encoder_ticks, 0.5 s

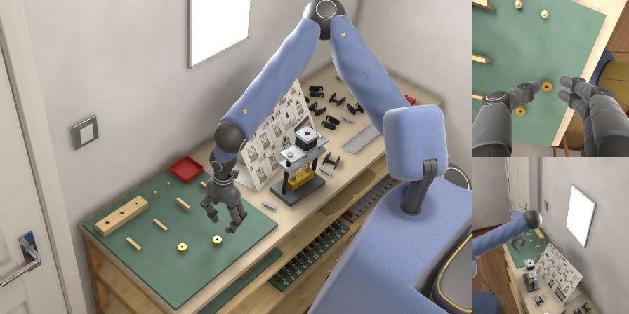R joints 118 15 -119 123 -59 14 1, 573 21 943, -4 -2 -100, -97 -22 4, 33, tips 0 -29 176, 15 26 178, -15 26 178. Torso joints 664. Base. Camera -219 916 2334, 47 -56 -68, -73 -69 6
3393,2214,692,3442,1380,2213,2062,33,0,-29,176,15,26,178,-15,26,178,664,0,0,2048

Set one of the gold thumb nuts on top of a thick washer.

3377,2191,693,3426,1388,2199,2062,30,0,-27,176,15,26,178,-15,26,178,664,0,0,2048
